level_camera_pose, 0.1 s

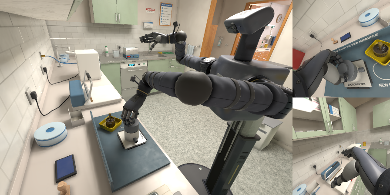R 3 86 927, -79 51 -33, -57 -42 71, 96, tips 15 -12 123, 21 106 124, 4 106 125, -13 107 122, -28 104 102. L -62 409 550, -1 100 0, 69 0 72, 49, tips 15 -15 124, 21 -79 125, 4 -79 126, -12 -79 122, -28 -81 109. Camera 550, 2 46 89, 100 -4 0
R501522482421551467443458571096t500500500i500500500m500500500r500500500l500500500 L485602388499600500569500572049t500500500i500500500m500500500r500500500l500500500

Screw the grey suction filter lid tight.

L485602388500600500528500596049r500501500
